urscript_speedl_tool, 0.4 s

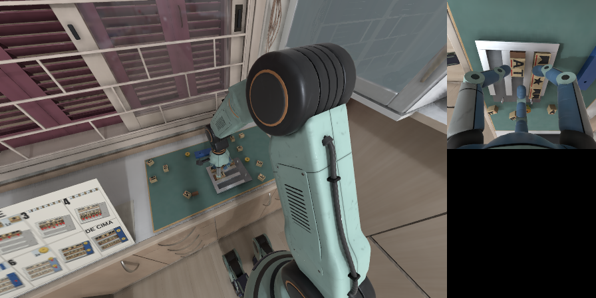R -17 609 400, 1 100 2, 6 -2 100, 41, tips 0 -30 147, 25 16 147, -23 13 145. Base. Camera 685, 0 75 66, 100 0 0

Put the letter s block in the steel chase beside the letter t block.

speedl(in_tool([0.233, 0.021, -0.050, 0.02, 0.01, -0.72]), a=5)
rq_move(178)
set_thumb([0.000, 0.000, 0.000])
set_index([0.000, 0.000, 0.000])
set_middle([-0.005, 0.001, 0.002])
set_base([0.000, 0.000, 0.000])
